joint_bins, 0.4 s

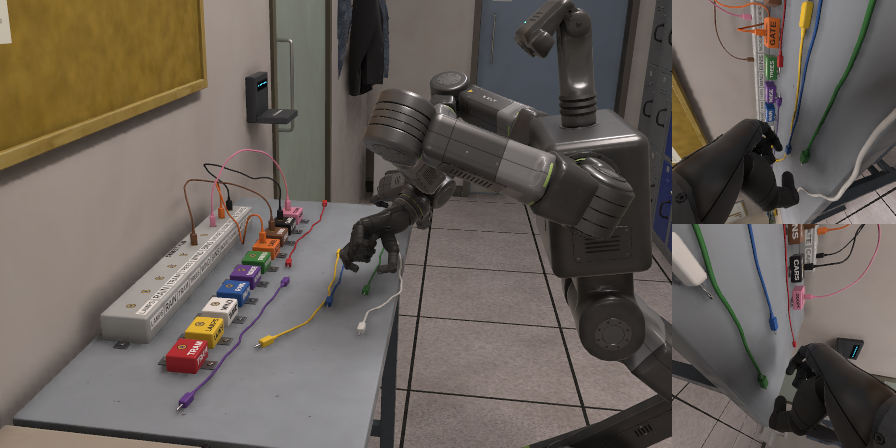R joints 118 47 -122 139 -134 113 -104, 403 -311 860, -4 -74 -67, 100 -5 0, 20, tips 17 22 106, 17 71 108, 6 43 74, -10 40 66, -21 39 59. L joints 121 6 -119 120 69 -108 91, 426 117 860, 4 74 -67, -100 6 0, 20, tips 17 -23 106, 17 -71 108, 6 -44 74, -10 -41 66, -22 -39 60. Torso joints 182. Base. Camera 296 1335 1376, 14 -94 -32, -99 -15 1

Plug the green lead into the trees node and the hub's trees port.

119 125 122 124 118 126 134 37 128 132 128 129 124 128 128 128 128 128 128 128 128 128 128 120 125 122 123 122 129 132 35 129 124 128 129 132 128 128 128 128 128 128 128 128 128 128 128 128 128 128
